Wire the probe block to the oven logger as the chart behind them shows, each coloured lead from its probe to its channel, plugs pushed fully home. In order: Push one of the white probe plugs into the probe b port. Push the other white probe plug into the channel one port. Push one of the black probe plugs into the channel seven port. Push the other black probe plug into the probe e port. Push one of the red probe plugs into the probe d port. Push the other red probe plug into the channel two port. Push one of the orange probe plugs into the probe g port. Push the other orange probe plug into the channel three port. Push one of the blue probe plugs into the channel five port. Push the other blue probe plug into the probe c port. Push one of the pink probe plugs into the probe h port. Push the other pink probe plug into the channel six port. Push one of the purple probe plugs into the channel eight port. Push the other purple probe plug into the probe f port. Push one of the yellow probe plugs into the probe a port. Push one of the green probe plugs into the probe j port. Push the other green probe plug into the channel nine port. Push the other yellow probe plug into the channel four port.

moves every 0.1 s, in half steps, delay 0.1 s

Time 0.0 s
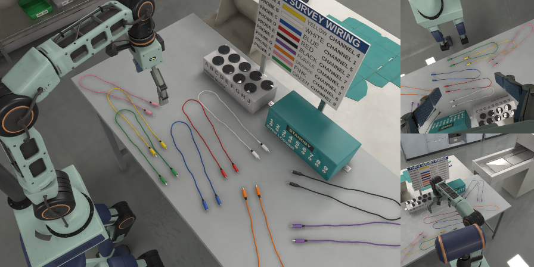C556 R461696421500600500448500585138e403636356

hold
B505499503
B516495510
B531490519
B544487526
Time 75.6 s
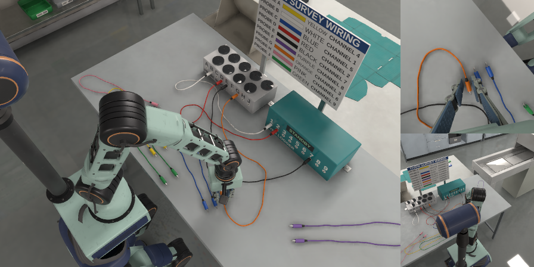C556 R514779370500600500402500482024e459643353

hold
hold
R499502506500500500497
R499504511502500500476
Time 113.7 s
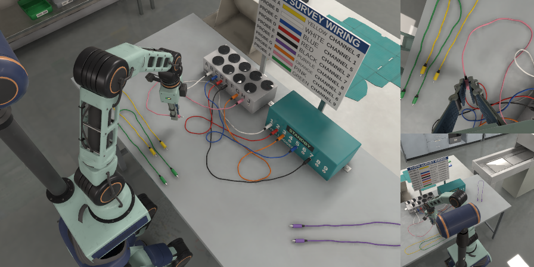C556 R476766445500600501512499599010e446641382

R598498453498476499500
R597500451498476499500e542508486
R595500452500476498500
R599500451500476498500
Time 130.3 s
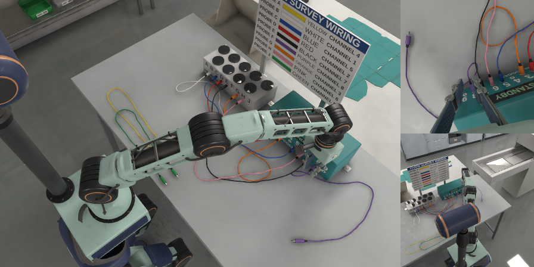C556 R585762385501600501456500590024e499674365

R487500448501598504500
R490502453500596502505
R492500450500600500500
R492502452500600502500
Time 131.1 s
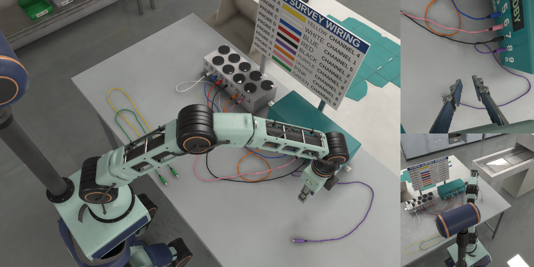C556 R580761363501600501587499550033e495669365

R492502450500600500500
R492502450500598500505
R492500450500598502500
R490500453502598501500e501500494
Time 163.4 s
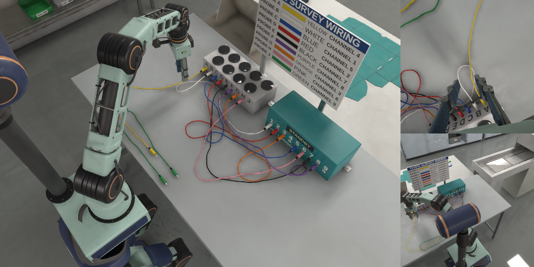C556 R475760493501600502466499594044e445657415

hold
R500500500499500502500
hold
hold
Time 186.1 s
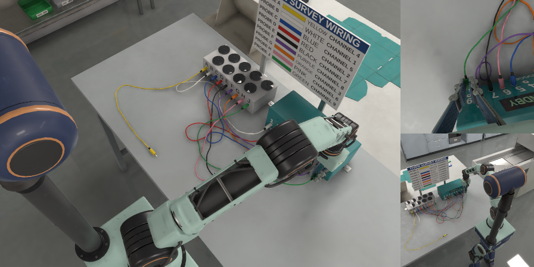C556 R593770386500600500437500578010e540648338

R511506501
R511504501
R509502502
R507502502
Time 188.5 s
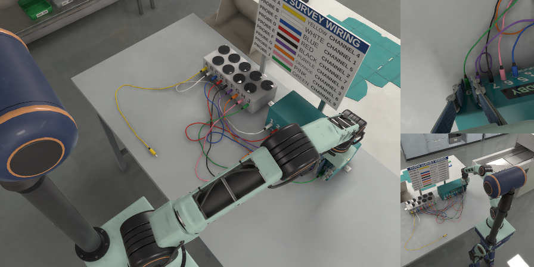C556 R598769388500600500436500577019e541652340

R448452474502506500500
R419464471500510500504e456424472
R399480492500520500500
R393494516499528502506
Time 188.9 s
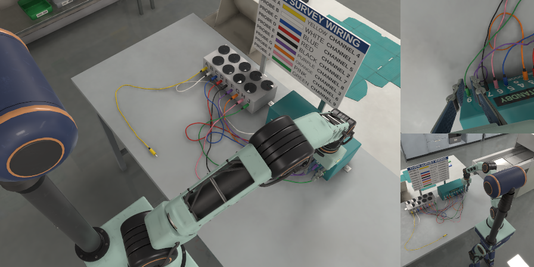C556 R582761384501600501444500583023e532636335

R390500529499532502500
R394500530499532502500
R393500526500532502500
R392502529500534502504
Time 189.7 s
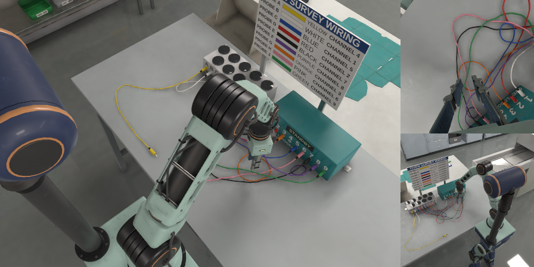C556 R534761396501600501491499600029e506623347

R392500529499532502500
R392500529500534502500
R394500530500532502500
R392502529500532502504
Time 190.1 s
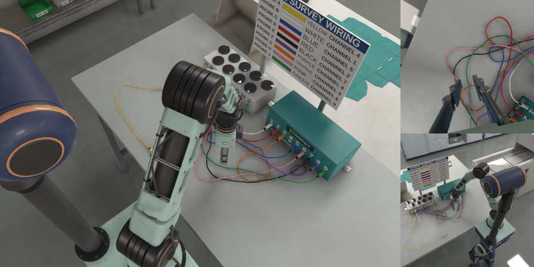C556 R510761402500600500516500599033e492620353

R392502529500532500500e445496520
R390500529500534500500
R392500531500534502500
R390500531500534502504
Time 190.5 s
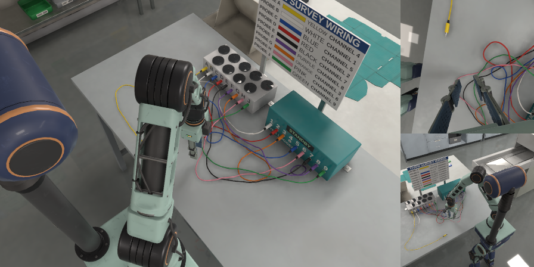C556 R485761408500600500540500592037e479620357

R392500531500532502500
R394502528500532502500
R394502528500532500500
R399504527500530500500
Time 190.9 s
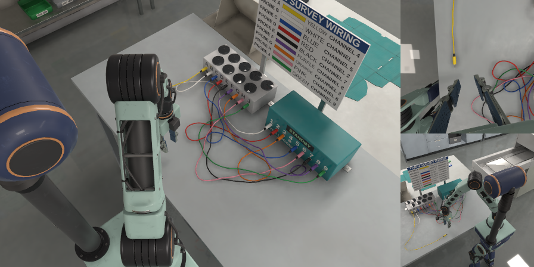C556 R462762414501600500562500579041e465622361

R427516520502522501500
R461528510502512501503
R484520504500506502503
R495506503500502500503
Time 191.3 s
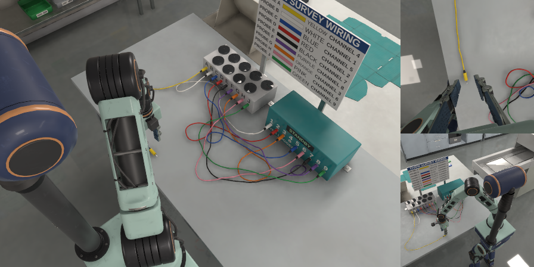C556 R450766417500600500571500571044e457626365

hold
hold
hold
hold
R499516496500504502488
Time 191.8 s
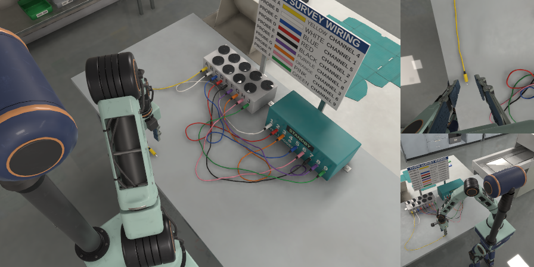C556 R450766417501600500571499571045e457626365

R499532494500506502478
R499542494498506500500
R497544497500506500491
R498540499
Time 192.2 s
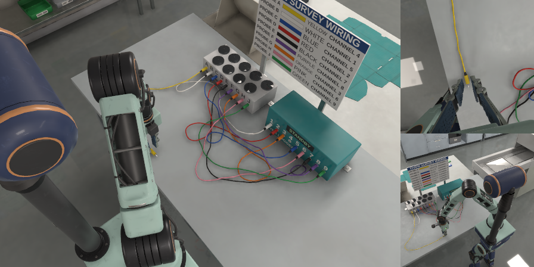C556 R450774416500600500574500567022e456630370

R500530500500502500500
R500520500
R500512500
R500506500
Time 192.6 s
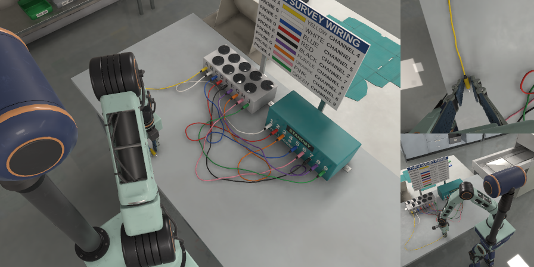C556 R450779416500600500574500567022e455633373

R500504500500500500490
R500504500500500500490
R500504500500500500490
R500502500500500500486
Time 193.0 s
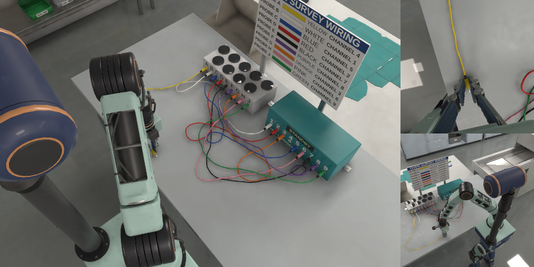C556 R450779416500600500574500567012e455633373

hold
hold
hold
hold
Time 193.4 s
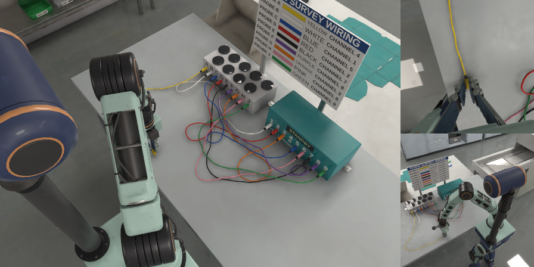C556 R450779416500600500575500567010e455633373

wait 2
R500476500
R506448499500498500500
R531436499500486500500
R561444497500474500500e553464466
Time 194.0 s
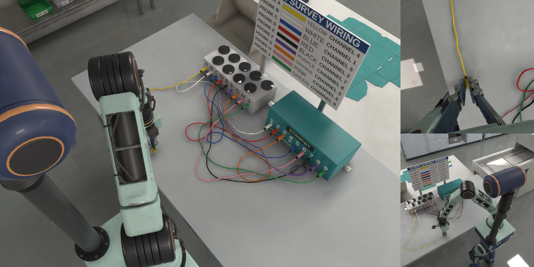C556 R451772416500600500573500568010e458628367

R590466496500466500500e571478478
R606490495500460500500
R610500496500456500500
R612500495500456498500
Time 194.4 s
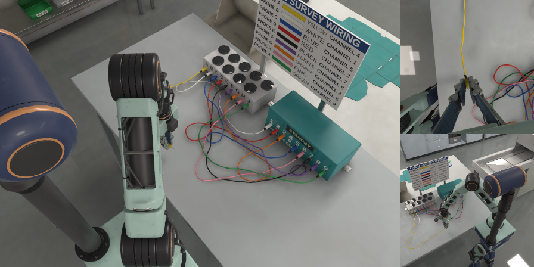C556 R471766415500600501551500586010e474624364

R612500493500458498500
R612500493500456498500
R610500496500456500500
R612498495500456500500
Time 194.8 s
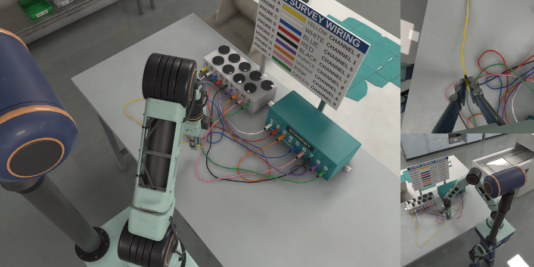C556 R496766414500600500519500598010e490626362

R612498495500456498500
R610500494500456498500
R612500495500456500500
R612500493500456500500
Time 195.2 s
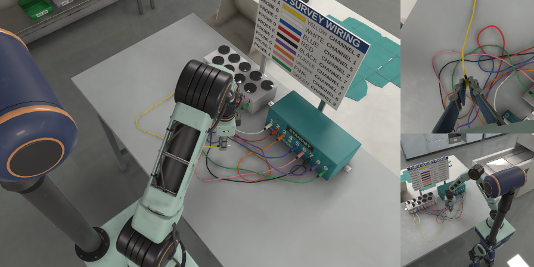C556 R521766413500600500486500599010e506630358

R612498493501454498500
R612498495501454498500
R610500496500456498500
R606506497500460500500e565542480
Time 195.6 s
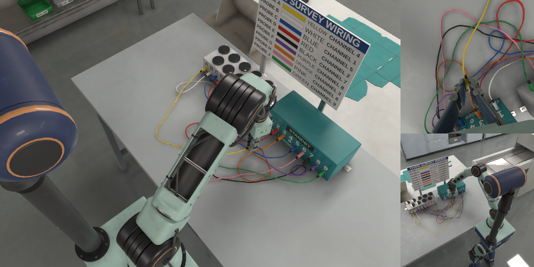C556 R546765412500600500453500588010e520637354

R586518508500472500500e556548492
R566528517501484498500
R545522522501492498500
R528510520
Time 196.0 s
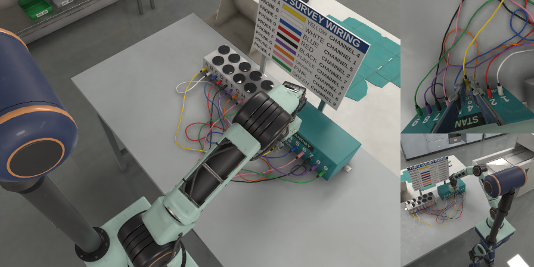C556 R564769415499600500437500578010e530647354

R515502513
R503502505500500498500
hold
hold
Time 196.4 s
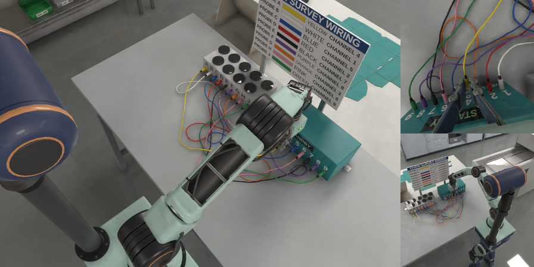C556 R566770417500600500437500577010e530649355

hold
R506500499
R512502497500500502500
R512504497
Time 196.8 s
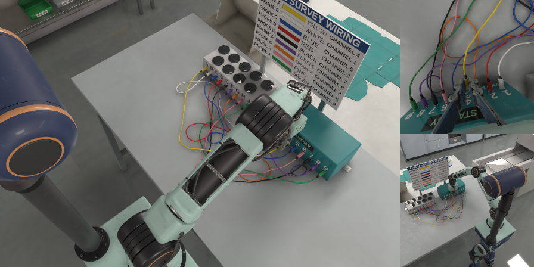C556 R568770417500600500437500578010e531649355

R510504500
R508502500
R509500502
R509500504
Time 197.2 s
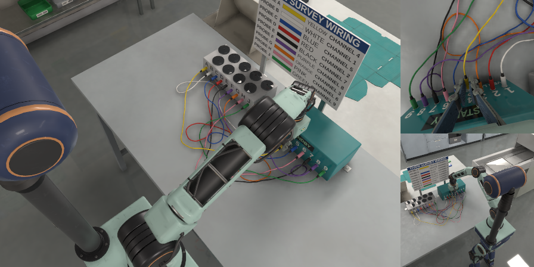C556 R570771417499600500437499577010e532651355

R508500508
R511500510
R513500511
R516500515
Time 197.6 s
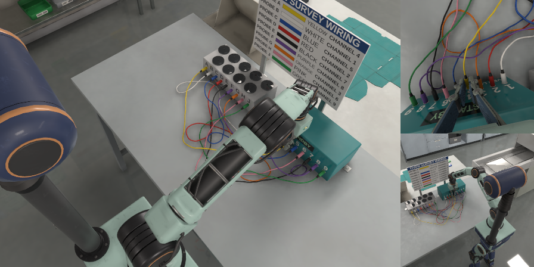C556 R571771418499600500437499578010e533653356

R516502517
R519502518
R521502519
R509502510501498498500
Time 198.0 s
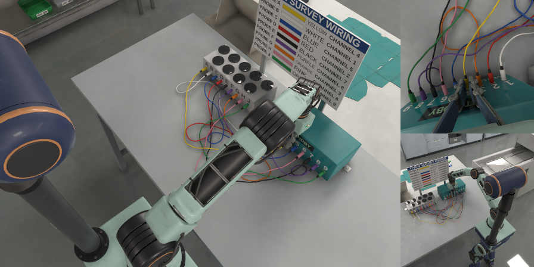C556 R573771419498600499437500578010e534656357

R500502502
R498500500
hold
hold
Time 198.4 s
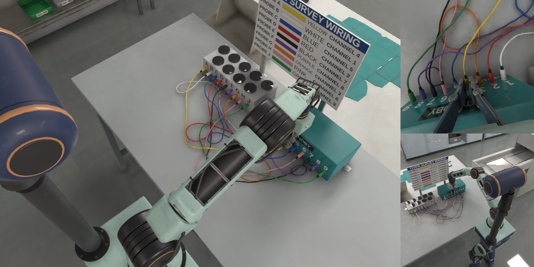C556 R573771419499600500437500577010e533654357

hold
hold
R498500500500500500510
R498500500500500500509
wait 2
R499488496
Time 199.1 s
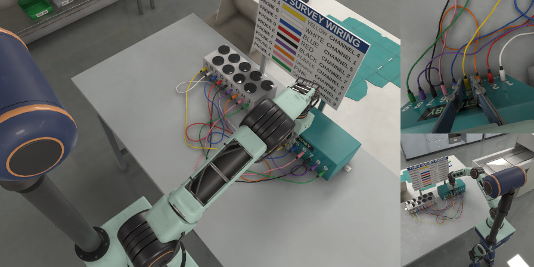C556 R573771420499600500437500577019e533654357

R495464487502500500500
R493446463501500498514
R492438432
R491440412500500500531
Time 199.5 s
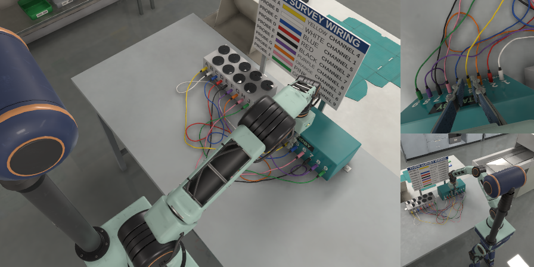C556 R572762414501600501436500577022e530643349

R491444403
R488448402499500502532
R486448401
R486452401499500502533
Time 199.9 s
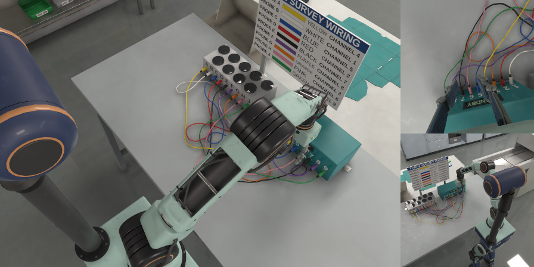C556 R569750393501600501436500577063e523627334

R486452401e462452431
R487458415499500502520
R492468434
R494480460
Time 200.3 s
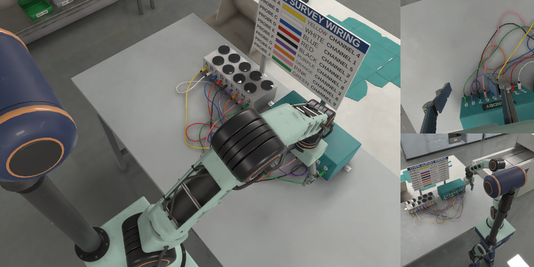C556 R567740372501600501436500577100e514618321

R498494484
hold
hold
hold
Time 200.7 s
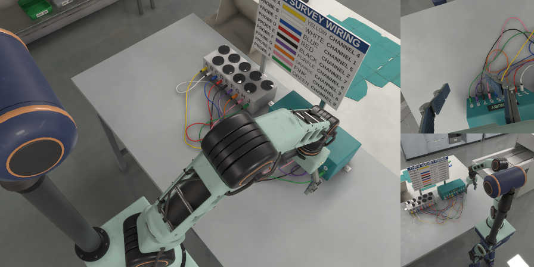C556 R566739369500600501436500577100e514617320

hold
hold
hold
hold
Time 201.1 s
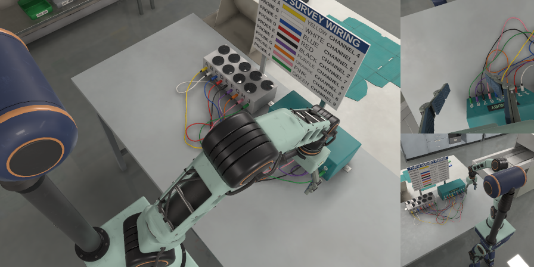C556 R566739369500600501436500577100e514617320

hold
hold
hold
hold
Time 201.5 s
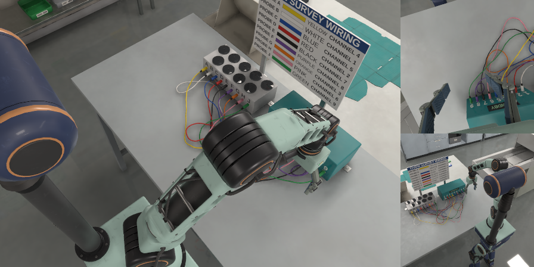C556 R566739369500600501436500577100e514617320

done
